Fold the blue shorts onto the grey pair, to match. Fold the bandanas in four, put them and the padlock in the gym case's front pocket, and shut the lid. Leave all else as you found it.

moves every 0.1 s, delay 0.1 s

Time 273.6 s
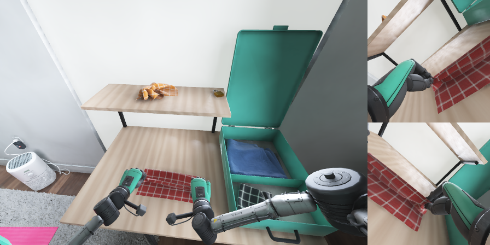C539 R511654327506588546500454589000t514545624i523550626m504550626r487547622l473549609e578574280 L446653337505588547480547414000t519450623i523442628m505459622r487453622l472451609e403596221 E506537

hold
Li493522491
L500500500
hold
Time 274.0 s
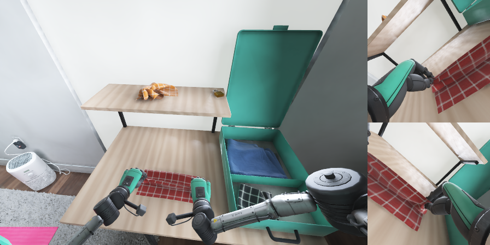C539 R511654327506589546500454589000t514545624i523550626m504550626r487547622l473549609e578574280 L446653337505588546480547414000t517449623i522442627m505459622r487453622l472451609e403596221 E506537

Li499524490
hold
hold
hold
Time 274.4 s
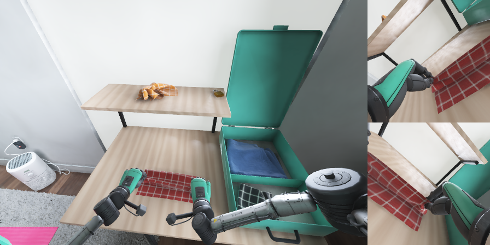C539 R511654327506589546500454589000t514545624i523550626m504550626r487547622l473549609e578574280 L446653337505588546480546414000t519449623i523441628m505459622r487453622l472451609e403596221 E506537

L500500500
hold
R500501498501500500500 L500501498
R500501496 L499501496
R500502494 L499502495
R500502494 L499502495
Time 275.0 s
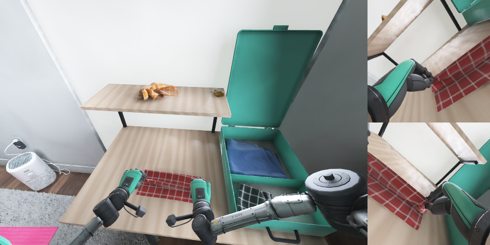C539 R511654326506588547500453588000t514545624i523550626m504550626r487547622l473549609e578574280 L446654336505588546480546414000t519449623i523441628m505459622r487453622l472451609e404596220 E506537

R500502494 L498502495501500500500
R500502494501499500500 L498502495
R500502494 L499502495
R500502494 L499502495
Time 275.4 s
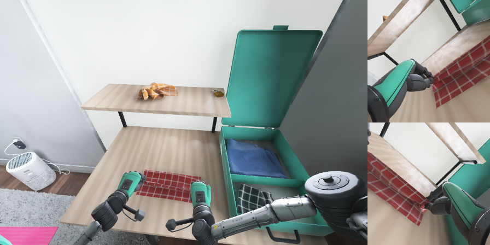C539 R511655323506588548499452588000t514545624i523550626m504550626r487547622l473549609e578575279 L446655334506588547480547414000t519449623i523441628m505459622r487453622l472451609e405596218 E506537

R500502495 L498502495
R500502495 L498503495
R500502495 L499503495
R500502494 L499503495501500500500
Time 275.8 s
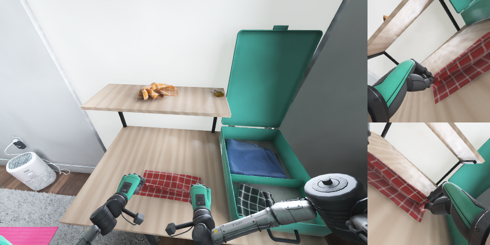C539 R511656321506588548499452588000t514545624i523550626m504550626r487547622l473549609e578576278 L445656332506588547480547414000t519449623i523441628m505459622r487453622l472451609e406596215 E506537

R500503494501500501500 L498503496
R500503494 L498503495
R501503495e498500501 L498502495
R501503495e498501500 L498503496
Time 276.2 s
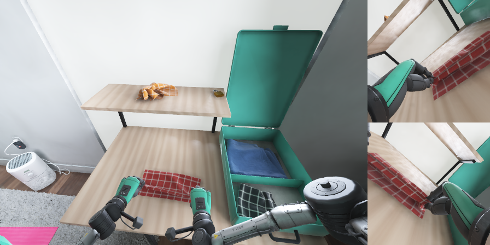C539 R511657319505587548499452587000t514545624i523550626m504550626r487547622l473549609e577578277 L445657330506588548480548415000t519449623i523441628m505459622r487453622l472451609e408596213 E506537

R500503496e500503497 L498504497
R500504496e501505495 L499504496
R501504496e502506495 L499504496
R501504495e502506495 L499504496
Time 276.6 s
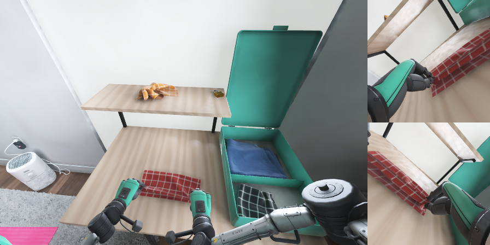C539 R511659317505587548499452588000t514545624i523550626m504550626r487547622l473549609e577579277 L445659328506588548480548415000t519449623i523441628m505459622r487453622l472451609e410597211 E506537

R501504496e502506494 L499504496
R501504496e501505494 L498504497
R501504496 L498504497
R501504497 L498504497
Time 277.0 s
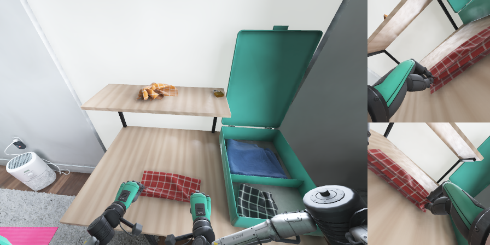C539 R511661315505587548499452588000t514545624i523550626m504550626r487547622l473549609e577581274 L444661326506588548480548415000t519449623i523441628m505459622r487453622l472451609e411597209 E506537

hold
hold
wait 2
R501500499
Rt505528486 Lt500478488i496523491m500502499
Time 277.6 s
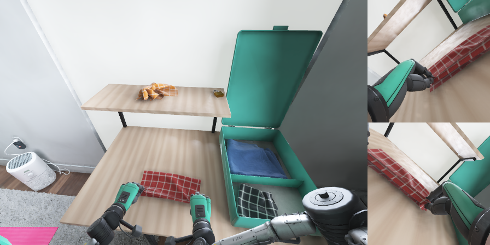C539 R511662315505587548499452587000t514545624i523550626m504550626r487547622l473549609e577582274 L444662326506588548480548415000t519449623i523441628m505459622r487453622l472451609e412597209 E506537

R501499499t503519491i497488495m500494497r500503500l499503500 L499499500t498487493i497518493m500497501r500497500l500497500
R501499499t502506497i498496498m500499498r500505500l499505500 L499499499t496500499i496511496m499492502r500495500l500496500
R501499498t501492500i499506499m500507499r500508500l499508500 L499499498t495515502i496501498m499488502r500489500l499486501
R501499497t501496501i499502500m500503500r500505500l500505500 L499499497t497511502i497506497m499488503r500496500l500495500
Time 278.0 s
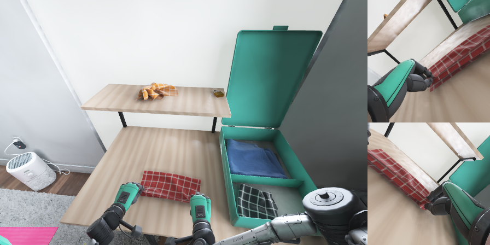C539 R511662314505587548499452588000t514544624i522552626m504551625r487550622l472552609e577582274 L444662325506588548480548415000t517450622i523441627m505456622r487450622l472448609e412597208 E506537

R501499496t501491501i499507499m500507500r500507500l500506500 L500499497501500500500t497517502i498501497m500484503r500493500l500495499
R500499496t501495500i499504499m500504500l501505500 L500499497t497510501i498501499m500489503r500498500
R500499496t500491500i500508500m500508500r500508500l500507500 L500499497500499500500t499508500i500493500m500491500r500492500l500494500
R499498497t500498500i500502501m500502501r500503500l500503500 L499498497t500502500i500495501m500498500r500496500
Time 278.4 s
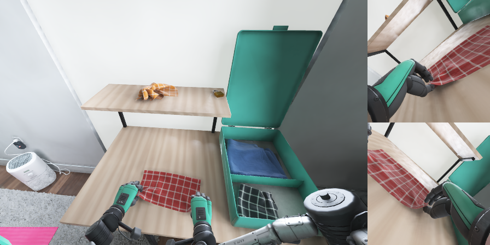C539 R511661312505587548499452587008t515535624i521558625m504558625r487558622l473560609e577583273 L444661324505587548480549415010t514467625i520444625m504439626r487442622l472441609e413597207 E506537

R499496496499499499500t500494500i500506500m500506500r500507500l500507500 L499497496499500500500t501505500i501491501m500495500r500492500l500491500
R500493495497499499500t500498500i500502500m500502500r500503500l500504500 L498493496498500500500t501502500i500496500m500498500r500497500l500496500
R501487495494498499500t500492500i500508500m500508500r500508500l500509500 L496487495495500501500t501507500i500492500m500493500r500492500l500492500
R500481495491497500500t500498500i500502500m500502500r500502500l500502500 L494481494491500501500t500502500i500498500m500499500r500498500l500498500
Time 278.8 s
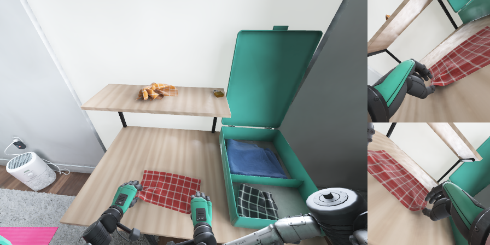C539 R511659310505589546498454589019t515530624i521564625m504564625r487564622l472566609e579582273 L443659322505588547480547414020t515471624i521436625m504435625r487435622l472433609e411595206 E506537

R499476496489494499500t500494500i500506500m500506500r500506500l500506500e517477509 L493475494489500501500t500506500i500494500m500494500r500494500l500494500
R499474498488492498500t500498500i500502500m500501500r500502500l500501500e518472511 L491473496488500501500t500502500i500498500m500498500r500498500l500498500
R499475502488489498500t500493500i500507500m500507500r500507500l500507500 L489474499488500501500t500506500i500494500m500494500r500494500l500494500
R500479506489487498500t500498500i500502500m500502500r500502500l500502500 L487475503490500501500t500502500i500498500m500498500r500498500l500498500
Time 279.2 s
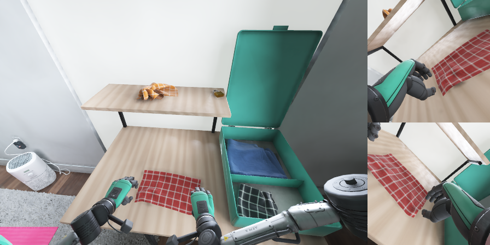C539 R510650309503595532489469594030t515525625i521569625m504569625r487570622l472572609e585573276 L440649320503594533480533408031t515476624i521430625m504430625r487430622l472427609e392584213 E506537

R500482510490486497500t500494500i500506500m500506500r500506500l500506500 L486476506492499501500t500505500i500496500m500496500r500496500l500496500
R500483512491485497500t500498500i500502500m500502500r500501500l500502500 L486478508493499501500t500502500i500498500m500498500e474468528
R499484512491484498500t500494500i500506500m500506500r500505500l500505500 L486479509493500501500t500504500i500496500m500497500r500497500l501497500e477467527
R499486512492485498500t500498500i500501500m500502500r500502500l500501500 L486480509494500501500i500498500m500498500e482468524
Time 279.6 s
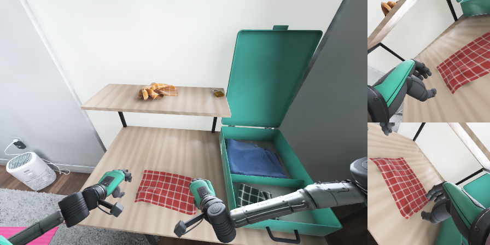C539 R510642312501598519468483593040t515520625i521574625m504575625r487575622l472577609e592561279 L434639322502598522480522404039t515480624i521426625m504426625r487425622l472423609e378571225 E506537

R500488510493488498500t500495500i500504500m500504500r500504500l500504500 L489484506495499500500i500498500m500498500r500498500l500498500
R500491507495491499500 L492488504496499500500
R500494504497495499500 L495492503t500501500
R500497502498497500500 L497496502499500500500
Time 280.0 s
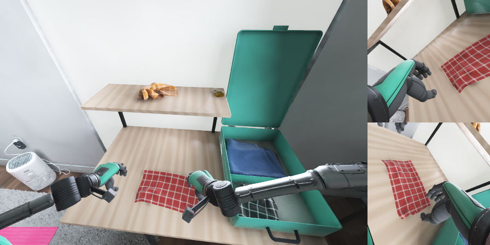C539 R510638315501600510453492588049t514515625i521579625m504579625r487579622l472581609e594550281 L430633325502599515481515403044t515482624i521424625m504424625r487423622l472421609e373560232 E506537

L499498501
R500500501500500500500
R500500500
hold
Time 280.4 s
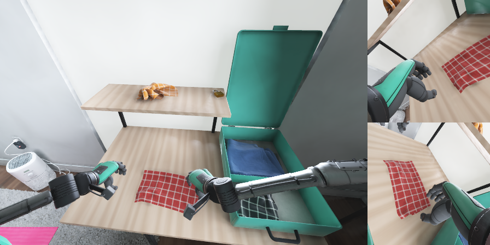C539 R509637316501600509452493587050t514514625i521579625m504579625r487579622l472581609e595549281 L430632325502599515481515403044t515483624i521424625m504424625r487423622l472421609e372558233 E506537

hold
R500501499500501500500 L501501499
R500502499500502500500t501501500i500499500m500499500l500499500 L502503499499500501500t500499500i500501500m500501500r500501500l500501500
R499505497499506500500 L505508498498501501500
R498509496499510501500t500502500r500498500l500498500e492510503 L508512496497501500500i500501500r500502500l500502500
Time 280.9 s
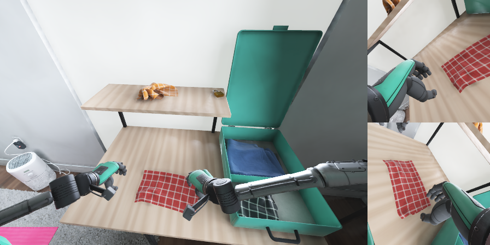C539 R509638316501600509453493588050t515514624i521579625m504579625r487579622l472581609e594550281 L430633325501599514481514403044t515483624i521424625m504424625r487423622l472421609e372559234 E506537

R497513493498513501500t500506500i500498500m500499500e489515503 L511517494497500500500t501495500i500502500m500502500
R496515492498515501500t500503500i500497500m500497500r500497500l500498500 L514520494496500501500t500497500i500503500m500503500r500503500l500502500
R496516491497517501500t500505500i500497500m500498500l500498500 L515522494495501501500t500495500m500502500l500502500
R497517491497518501500t501510498i500493499m500496499r500497500l500497500 L515522493495501500500t501490498i500505499m500503499r500503500l500503500
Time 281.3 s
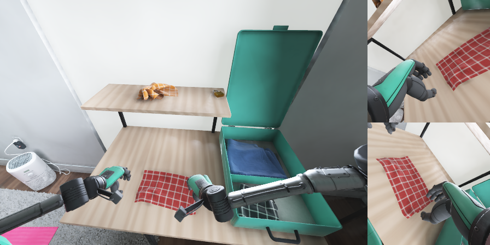C539 R508643313501600506469495595043t515519625i521577626m504577625r487577622l472579609e591556282 L434640323500600509480509402038t515479624i521426625m504426625r487425622l472423609e375565235 E506537

R497518491497517501500t500501500i500499500m500499500 L515523493496501500500t500498500i500501500m500501500
R496519492498516501500t500505499i500496499m500497499r500497500l500497500e484520500 L515523494496501500500t500495499i500503500m500503500r500502500l500502500
R497521494498513501500t499496500i500500501m500498500 L513525495497501501500t499504501i500500501m500501501
R498522495499510500500t500501500i500499500m500499500 L511525496498500501500m500501500
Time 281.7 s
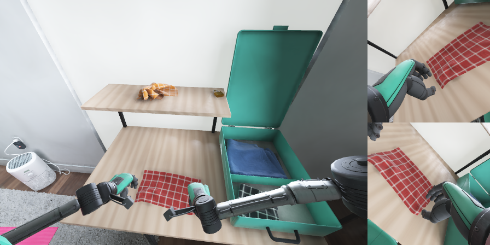C539 R507650309500600502494498600035t515523624i521573625m504574625r487574622l472576609e585565281 L440650320500600503479503402030t515474624i521429625m504428625r487428622l472426609e380574235 E506537

R499522497499506500500t500497501i500501501m500499501 L508523497499500500500
R499518498500503500500 L506519498
R499512500i500501500 L503512499
R500506500500500500500 L501507500
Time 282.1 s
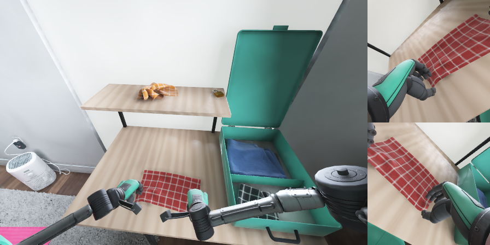C539 R506659308500600500504500600036t515522624i521572626m504573626r487573622l472575609e581572280 L444659318500600500479500402032t515477625i521429626m504429625r487429622l472426609e385582234 E506537

L500502500500500500500
hold
R500500500
hold
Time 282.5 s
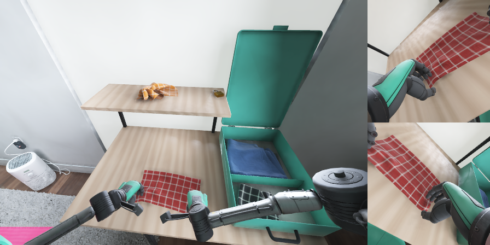C539 R506661308500600500504500600036t515521625i521573625m504572626r487573622l472575609e580572280 L444661318500600500479500402032t515477625i521429626m504429625r487429622l472427609e386583234 E506537

R500501500 L500501500
R500503499 L500503499
R500506498 L500506498
R500507497e497502500 L500507498
R500507497e497501501 L500506498
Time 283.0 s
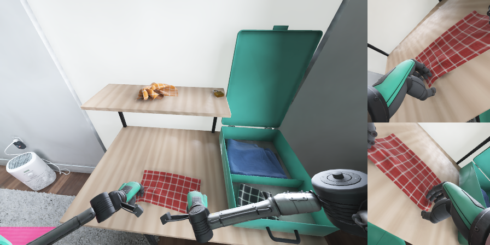C539 R506663307500600500504500600036t515521625i521573625m504572626r487573622l472575609e580573279 L444663318499600500479500402032t515477625i521429626m504429625r487429622l472427609e386583234 E506537

L500503499500500499500
hold
hold
hold
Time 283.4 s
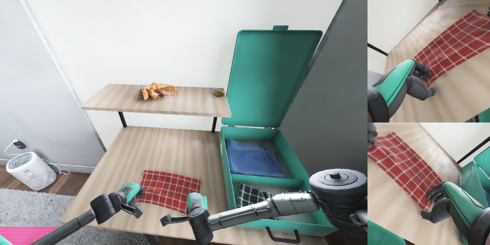C539 R506664307500600500504500600036t515521625i521573625m504572625r487573622l472575609e579573280 L444664317500600500479500402032t515477625i521429625m504429625r487429622l472427609e387584234 E506537

Li500500499
Rm501501500 L500501500
R500501500
L500501500
R500502500
Rm500501500 L500502500
Ri500499500 Li500500501
Rt500502500i500497500m499498500r500498500l500498500 Lt500498500i500501501m500502501r500502500l500503500
R501501501t500506499m499499500r500495500l500495500 L500502501t501496499i500499500m500501500r500505500l500505500
R501501502t501512498i500495499m500498500r500495500l500495500 Lt501489498i500503499m500503499r500505500l500506500
R500501503t502521495i500490498m500495499r500496500l500496500 L501502501t502482495i500508498m500504498r500504500
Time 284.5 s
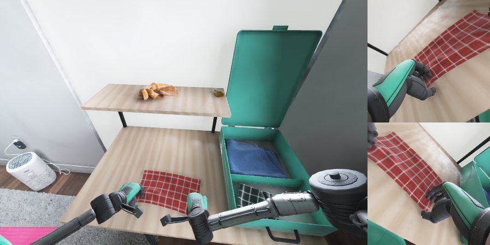C539 R506664307500600500504500600034t515523624i521571625m504571625r487571622l472573609e579573280 L444664318500600500479501402030t515476624i521431625m504431625r487431622l472429609e387584234 E506537

R500501503i500490498m500495499r500497500l500497500 L501502502t500501501i500501501m500502501
R500501502t499495502i500501501m500499501r500499500 Lt499504502i500502501m500503501
R500501502t498490503i500501501m500497501r500497500l501497500 L500501501t499505502i500501501m500503501r500502500l500502500
R500501502i500501501 Lt500501500i500498500m500499500r500504500l500504500
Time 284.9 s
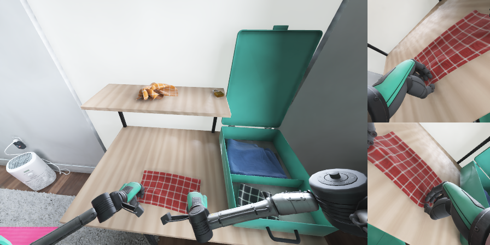C539 R506664308500600500504500600010t517540621i521562624m504567624r487566622l472568609e579573280 L444664319500600500479501402018t515469624i521436625m504435625r487435622l472433609e387585234 E506537

R500501503t500499501i500498501m500497501r500496500l500496500 L500502502t500493499i500502500m500501500r500505500l501505500
R500502502i500498501m500496501 L500502502t501484495i500507498m500504499
R500502502t501508498i500497499m500498500r500496500l500496500 L500501503t501484495l500502500
R501502502t502521493i500491497m500495498r500496500l500496500 L500501502t502480492i500510497m500506498r500501500l500501500
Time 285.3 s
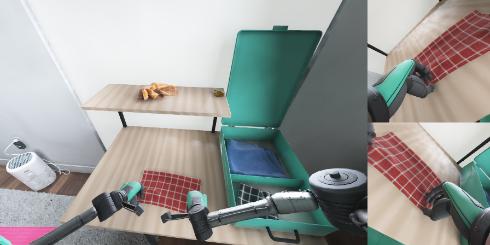C539 R506664309500600500504500600016t515531624i521561625m504563625r487562622l472564609e579573280 L444664319500600500479500402010t516463623i521439624m504438624r487440622l473438609e387585235 E506537

R501502503t503528488i499486495m500493497r500496500l500496500 L501500502t501489496r500502500l500502500
Rt502521491i499489496 L501500502t499510505i500498502m500501502r500503500l500503500
R500500502r500498500l500498500 L500500502t499510506m500500503r500506500l500505500
R500501502i500490496m500497499r500498500l500498500 L500500502t499507504i500500502m500501502r500506500l500506500
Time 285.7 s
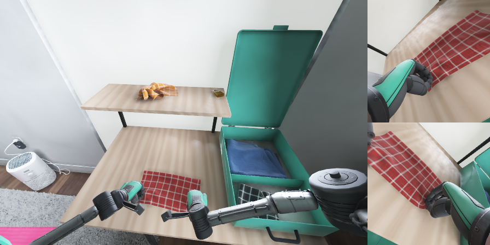C539 R507665310500600500504500600000t516550618i520556623m504556623r487558622l472560609e579573280 L445665320500600500479500402000t516453620i521443624m504443623r487442622l472440609e388585235 E506537

R500501503t503511495r500498500 L500501502t500499501i500501501m500503501r500506499l500506500
Ri500489496r500498500l500498500 Lt500497501i500503501m500504501r500506499l500506500
Ri499488496m501497500 Li500504500m500504500r500505500l500505500
R500502501t503511495r500499500 Lt500495500i500505500m500504500
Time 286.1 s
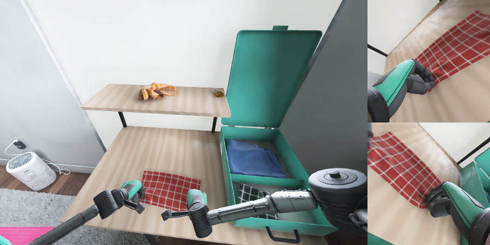C539 R507665311500600500504500600000t515551618i521556624m504555622r487556622l472557609e579573280 L445664321500600500479500402000t515459624i521444625m504447625r487450621l472447610e388585236 E506537

Rr500499500l500499500 Lt500494499i500506499m500505500
Rt503513494i499488495m500496499r500498500l500499500 Li500506499m500505500
Rl500498500 Lm500502500
Ri499487495 Lt501485495i499508497m500502498
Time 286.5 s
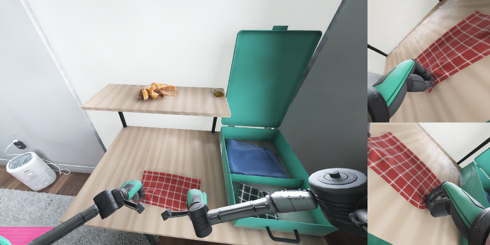C539 R506664311500600500504500600000t515551619i521555624m504554623r487554622l472556609e579573280 L445664321500600500478500402000t515458625i521448626m504451625r487453622l472451610e388585236 E506537

Rt503514493r500499500 Lt503474489i498513494m501505496
Rm500496498 Lt504467484i498517492m501507496
Ri499487495
R501502500t500487505i500501501m500502501r500504500l500504500 Lt505471486i499517493
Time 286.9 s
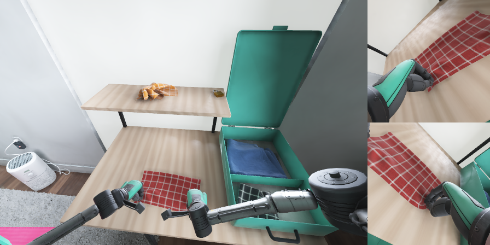C539 R506664311500600500504500600000t514551619i521555624m504554624r487553622l472554609e579573280 L445664321501600500478500402000t514454624i520449626m505451625r487453622l472451610e388585236 E506537

Rm500502502 L499501500t504481491i499511495m500503498r500498500l500498500
R500501499t501486505i500504502m500505502r500506500l500506500 L499500500499501501500t502495497i500503498m500499499r500496500l499495500
R500500499499499500500t501492502i500505501m500504501 L499499500t501509500i501494500m500494499r500491500l500491500
R500499499499498500500t500493501i500507501m500505501r500504500l500504500 L499498499500502500500t501505500i501500499m500496500r500495500l500496500
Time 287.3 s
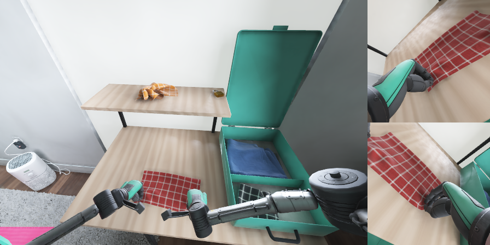C539 R506664310500600500504500600003t515538624i521556625m504556625r487558622l472560609e579573280 L445664320500600499478499403000t514455624i520447626m504450625r487450622l472447609e388585236 E506537

R500498499500497500500t500493500i500508500m500506500r500503500l500503500 L500497499500503500500t500509501i501494500m500492501r500493500l500494500
R500496498500496500500 L500496499500504500500t500505501i500498500m500496501r500497500l501497500
R500495499500494500500t500496500i500504500m500504500r500504500l500504500 L501494499500507500500t500507500i500494500m500493501r500493500l500494500
R499494499500491500500m500503500r500504500l500504500 L501494498500510500500t500503500i500498500m500497500r500497500l500497500
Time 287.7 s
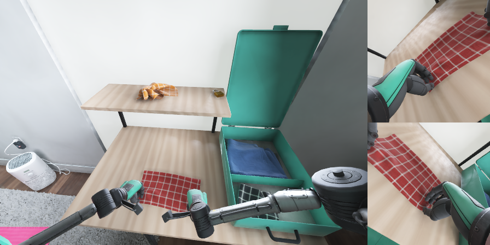C539 R506663310500600500499500600017t515531624i521564625m504563625r487561622l472563609e580572280 L444663320500600499473499404006t515464625i521442626m504443625r487443622l472441610e386583237 E506537

R499493500500487500500t500497500r500504500l500504500 L501494499500513500500t500506500i500495500m500494500r500494500l500494500
R498492500500485500500t500497500i500502500m500503500r500504500l500504500 L501494499500514500500t500502500i500498500m500498500r500498500l500497500
R499493500500485500500t500497500e506485505 L501493500500515500500t500505500i500495500m500495500r500495500l500495500
R499494500500486500500t500497500i500502500m500503500r500503500l500503500 L502493500500514499500t500502500i500498500m500498500r500498500l500498500
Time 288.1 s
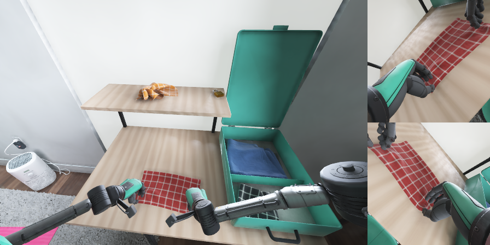C539 R506660310500600500480500598023t515528624i521566626m504566625r487567622l472569609e583568281 L445660319499600500456499410016t515469625i521438625m504438625r487437622l472435610e382577241 E506537

R499494500500488500500 L501494500500512499500t500504500i500496500m500496500r500496500l500496500
R499496500500491500500i500501500 L501496499500509500500
R500497500500494500500 L500497499500506500500
hold
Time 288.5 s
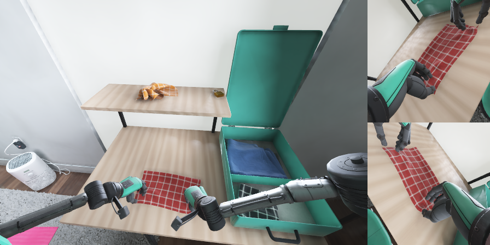C539 R505658310500600500465500594027t515526624i521568626m504568625r487569622l472571609e585564282 L446658319499600500442500419024t515472625i521434625m504433625r487433622l472431610e379572246 E506537

R500499500
hold
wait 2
Re504506495
R499500500e510519484
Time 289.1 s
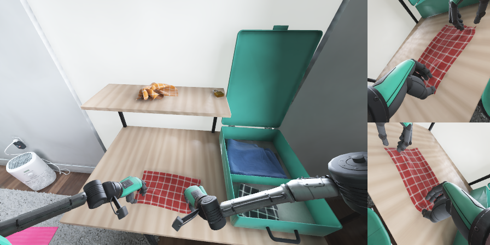C539 R505658310500600500464500593028t515525624i521568626m504568625r487569622l472571609e585563282 L446658319500600500441500419025t514473625i521433625m504433625r487433622l472431610e378571247 E506537

R499500499e514527476
R500500499500499501500e513528473
R500499500e510527472
Re507527472
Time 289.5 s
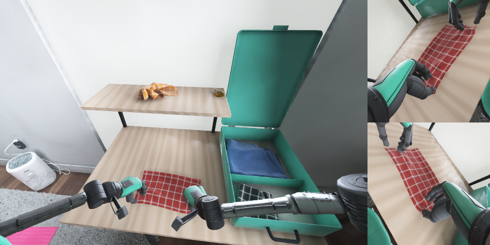C539 R505658310500600500463500593028t515525624i521568626m504568625r487569622l472571609e590572274 L446658319500600500441500419025t514473625i521433625m504433625r487433622l472431610e378571247 E506537

R499500500500501500500e503527471
R499500500e501527471
Re499525470
Re497524470
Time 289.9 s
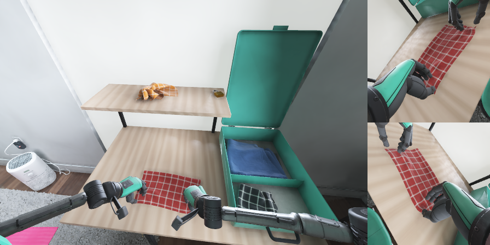C539 R505658310500600499464501593028t515525624i521568626m504568625r487569622l472571609e591583262 L446658319500600500441500419025t514473625i521433625m504433625r487433622l472431610e378571247 E506537

Re494523469
Re492522469
R500500500e493515478
Re497507490
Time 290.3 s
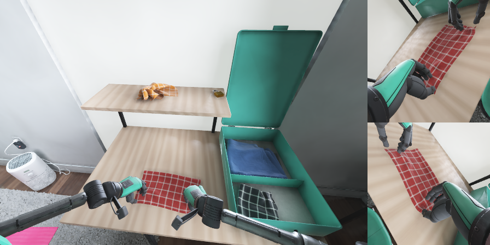C539 R505658310500600499463501593028t515525624i521568626m504568625r487569622l472571609e589593250 L446658319500600500441500419025t514473625i521433625m504433625r487433622l472431610e378571247 E506537

hold
hold
hold
L500500500500501500500
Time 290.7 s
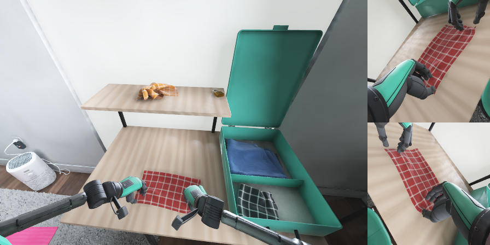C539 R505658310501600499464501593028t515525624i521568626m504568625r487569622l472571609e588594247 L446658319500600500441500419025t514473625i521433625m504433625r487433622l472431610e378571247 E506537

R499500500500498501500t500499500i500501500m500501500r500501500l500501500 L501500500500502500500t501501500i500499500m500499500r500499500l500499500
R499500500500495501500 L501500500500505500500
R499500500500492500500t500498500i500502500m500502500r500502500l500502500 L501500500500508500500t500502500i500498500m500498500r500498500l500498500
R499500499500489500500 L501500500499512500500t500502500
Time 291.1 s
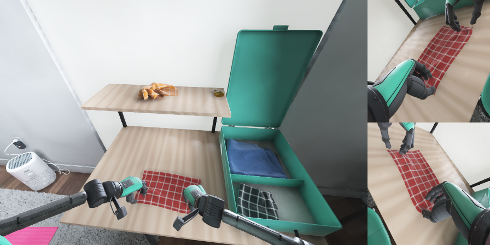C539 R505658310500600499459500591029t514525624i521569626m504569625r487570622l472572609e589594248 L446658319500600500437500422026t515474624i521433625m504432625r487432622l472430610e378570248 E506537

R499500500500486500500t501497500i500503500m500502500r500502500l501502500 L502501499499515500500t500503500i500498500m500498500r500498500l500498500
R498500500499484501500 L502501499499517499500i500498500m500498500r500498500l500498500
R498500500499483501500t500498500i500502500m500502500r500502500l500502500 L502501498499518499500t500502500i500498500m500498500l500498500
R498501499499482501500t500498500i500502500m500502500r500502500l500502500 L502500499500519500500t500503500i500497500m500498500r500498500l500497500
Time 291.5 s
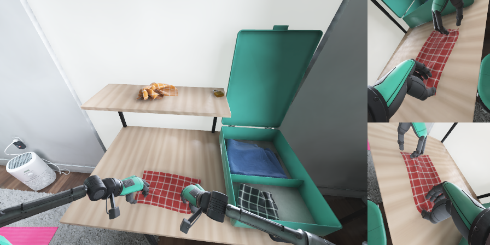C539 R504658310500600499441501581035t515522624i521572626m504571625r487572622l473574609e591591251 L447658319500600498421499438031t515476624i521430625m504430625r487429622l472428610e378567253 E506537

R497501498499482501500t500498500i500502500m500503500r500503500l500503500 L503500499500519500500m500498500r500498500
R497500499500483501500t500498500i500502500 L503500499499519499500t500503500i500497500m500497500r500497500l500497500
R498500500500483501500t500498500i500502500m500502500r500502500l500502500 L503501499499519499500
R498501499499482501500t500497500i500502500m500502500r500502500l500502500 L503501499499519500500t500503500i500497500m500497500r501497500l500497500
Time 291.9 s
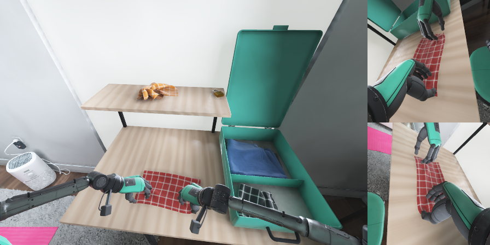C539 R503659309499600498423500564039t515520624i521574626m504574625r487575622l473577610e593586257 L448658318500600497408499462037t515479624i521427625m504427625r487427622l472424610e379568257 E506537

R498501499499482500500i500502500m500502500l500502500 L503501499499519500500
R497500499499482500500t500497500i500502500m500502500r500502500l500502500 L504500499499519499500t500503500i500497500m500497500r500497500l500497500
R497500500499483501500i500502500m500502500r500502500l500502500e496485519 L503500499499519499500
R498500500499484501500t500498500i500502500m500502500r500502500l500502500 L503501499499518500500t500503500i500497500m500497500r500497500l500497500
